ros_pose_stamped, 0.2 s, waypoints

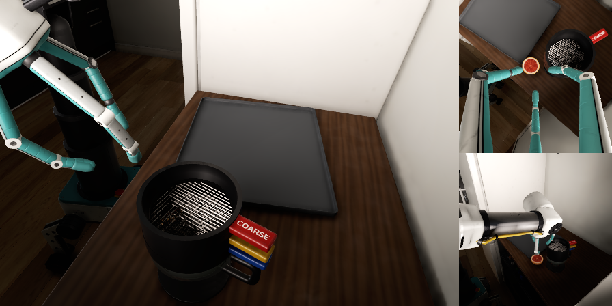R 380 -514 206, 34 25 -91, 5 -97 -25, 66, tips 0 -39 200, 34 20 200, -34 19 200. Base. Camera 541 -793 440, -2 77 -63, 100 7 5
pose: {position: {x: 0.3805, y: -0.5136, z: 0.2060}, orientation: {x: -0.976, y: -0.004, z: -0.177, w: 0.127}}
gripper: {position: 0.0658}
thumb: {thumb_x: 0.0000, thumb_y: -0.0394, thumb_z: 0.1995}
index: {index_x: 0.0341, index_y: 0.0196, index_z: 0.1998}
middle: {middle_x: -0.0339, middle_y: 0.0195, middle_z: 0.1995}
base: {forward: 0.0000, left: 0.0000, turn_left: 0.000}

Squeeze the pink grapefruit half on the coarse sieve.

pose: {position: {x: 0.3585, y: -0.5061, z: 0.1930}, orientation: {x: -0.946, y: 0.130, z: -0.214, w: 0.208}}
gripper: {position: 0.0596}
thumb: {thumb_x: 0.0000, thumb_y: -0.0364, thumb_z: 0.1985}
index: {index_x: 0.0312, index_y: 0.0186, index_z: 0.1988}
middle: {middle_x: -0.0309, middle_y: 0.0175, middle_z: 0.1985}
base: {forward: -0.0001, left: 0.0001, turn_left: 0.000}
